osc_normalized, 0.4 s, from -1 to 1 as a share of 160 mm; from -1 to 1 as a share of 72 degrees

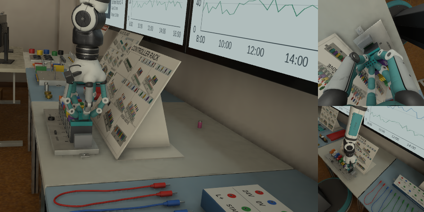R 269 -174 879, 1 6 -100, -6 100 6, 15, tips 0 -17 147, 24 -7 146, 8 13 146, -7 13 145, -22 -6 145. Base. Camera 124 -1185 1160, 32 92 -24, 95 -31 9

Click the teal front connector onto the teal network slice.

[0.000, 0.000, 0.000, 0.000, 0.000, 0.000, 0.80, 0.000, -0.009, -0.002, 0.007, -0.004, -0.002, 0.011, 0.009, 0.002, -0.009, 0.004, -0.003, -0.011, -0.002, 0.002, 0.000, 0.000, 0.000]
